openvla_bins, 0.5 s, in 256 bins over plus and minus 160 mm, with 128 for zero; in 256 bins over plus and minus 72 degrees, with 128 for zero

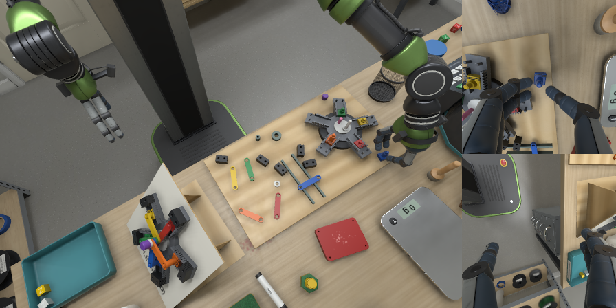R -318 -92 661, 22 63 75, 45 61 -65, 126, tips 0 -75 146, 12 74 147, -12 74 147. L 421 -6 678, 6 37 93, 30 88 -37, 21, tips 0 19 145, 12 -18 147, -12 -19 147. Base. Camera 697, -8 -42 -90

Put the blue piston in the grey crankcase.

128 128 128 128 128 128 255 128 128 128 128 128 128 128 128 128 129 130 133 128 128 128 42 128 128 128 128 128 128 128 128 128 128 128 128
